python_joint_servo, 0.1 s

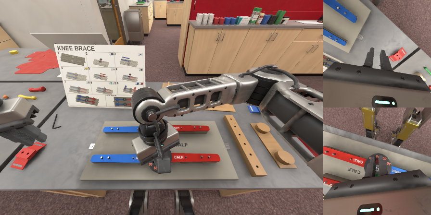R joints 82 9 -91 118 -82 95 -100, 220 0 72, -24 -14 -96, -49 87 0, 11. L joints 113 98 -98 137 -82 101 -116, 259 350 151, 0 0 -100, -39 92 0, 18. Torso joints 336. Base. Head 0 47. Camera 120 0 428, 68 0 -73, 0 -100 0
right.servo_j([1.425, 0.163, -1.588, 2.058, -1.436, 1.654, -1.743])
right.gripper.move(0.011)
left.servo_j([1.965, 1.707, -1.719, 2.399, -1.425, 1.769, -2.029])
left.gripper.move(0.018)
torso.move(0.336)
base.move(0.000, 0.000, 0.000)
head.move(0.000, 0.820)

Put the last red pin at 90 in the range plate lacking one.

right.gripper.move(0.000)
